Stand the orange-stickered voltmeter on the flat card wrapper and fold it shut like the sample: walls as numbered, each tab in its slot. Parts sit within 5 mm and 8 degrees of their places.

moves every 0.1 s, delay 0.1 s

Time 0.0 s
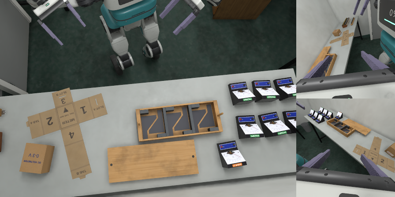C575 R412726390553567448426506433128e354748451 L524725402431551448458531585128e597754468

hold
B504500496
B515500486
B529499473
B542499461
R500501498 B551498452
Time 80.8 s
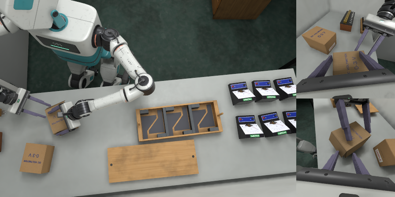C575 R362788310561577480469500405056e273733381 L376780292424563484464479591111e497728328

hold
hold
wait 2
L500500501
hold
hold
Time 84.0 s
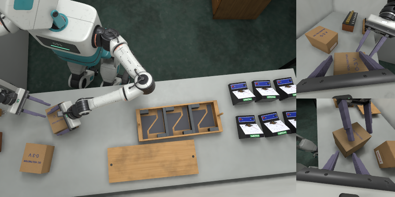C575 R361787311562577483473500404056e272734382 L376778290424562481459477588111e497726329

hold
hold
hold
R492486498 L506480503
R484471497e498487506 L513460507
R482465497 L522456510
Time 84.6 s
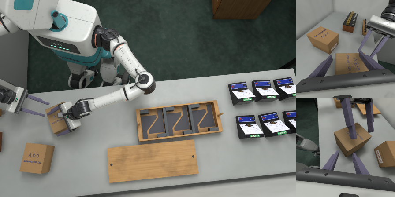C575 R358782311562577483473500404056e272731383 L378772291424562481459477588111e500724332

R483468497 L526462512
R486475497 L524472511e518496518
R490482498 L518482509e513497514
R495490499 L509491504
hold
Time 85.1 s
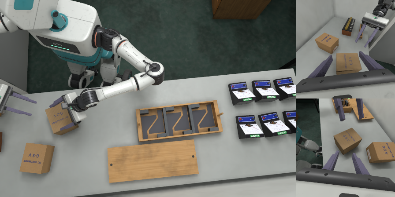C575 R351769310562577483473500404056e271727385 L389756296424562481459478588111e509722340

L500500500
hold
hold
hold
hold
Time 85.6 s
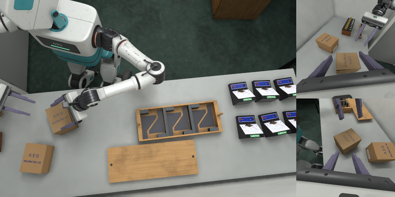C575 R351768310562577483473500404056e271727385 L390755296424562481459478588111e509722340

hold
hold
hold
hold
hold
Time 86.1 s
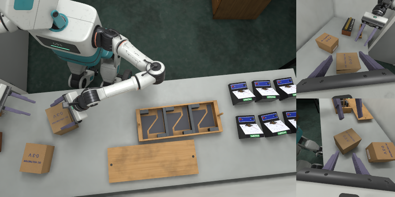C575 R351768310562577483473500404056e271727385 L390755296424562481459477588111e509722340

done
